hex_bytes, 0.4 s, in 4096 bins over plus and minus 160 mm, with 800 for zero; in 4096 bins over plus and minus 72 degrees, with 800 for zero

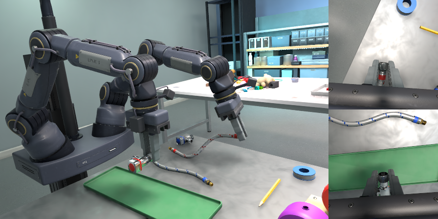R -63 273 616, 0 100 0, 76 0 -65, 20. L 213 297 750, 31 94 -15, -46 0 -89, 18. Camera 380, -3 24 97, 99 11 0

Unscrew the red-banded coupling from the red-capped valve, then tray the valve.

7EE80B9AC800800800FFF7857EBA8D7C07FF89FFFF
